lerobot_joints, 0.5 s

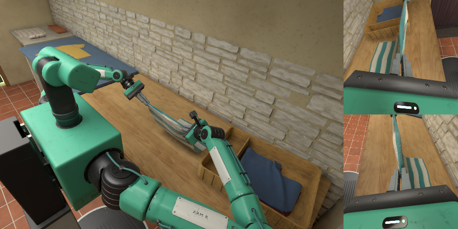R joints 79 69 -76 128 112 -40 127, 485 -141 275, 21 83 -52, 92 0 38, 6. L joints 90 70 -89 128 117 -37 123, 482 144 276, 20 -83 -52, -93 1 -37, 5. Torso joints 616. Base. Camera -73 -588 915, 57 55 -62, 72 -70 4
{"right_j1.pos": 79.1, "right_j2.pos": 69.2, "right_j3.pos": -76.0, "right_j4.pos": 128.4, "right_j5.pos": 111.9, "right_j6.pos": -39.9, "right_j7.pos": 126.8, "right_grip.pos": 5, "left_j1.pos": 90.3, "left_j2.pos": 70.4, "left_j3.pos": -88.5, "left_j4.pos": 128.5, "left_j5.pos": 117.4, "left_j6.pos": -36.8, "left_j7.pos": 122.8, "left_grip.pos": 4, "t1.pos": 615.5, "forward.pos": 0.0, "left.pos": 0.0, "turn_left.pos": 0.0}

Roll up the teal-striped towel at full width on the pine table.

{"right_j1.pos": 84.4, "right_j2.pos": 68.8, "right_j3.pos": -70.6, "right_j4.pos": 127.9, "right_j5.pos": 107.5, "right_j6.pos": -38.5, "right_j7.pos": 123.6, "right_grip.pos": 6, "left_j1.pos": 95.3, "left_j2.pos": 70.3, "left_j3.pos": -82.8, "left_j4.pos": 128.4, "left_j5.pos": 111.1, "left_j6.pos": -34.9, "left_j7.pos": 121.6, "left_grip.pos": 0, "t1.pos": 619.5, "forward.pos": -0.1, "left.pos": 0.1, "turn_left.pos": 0.0}
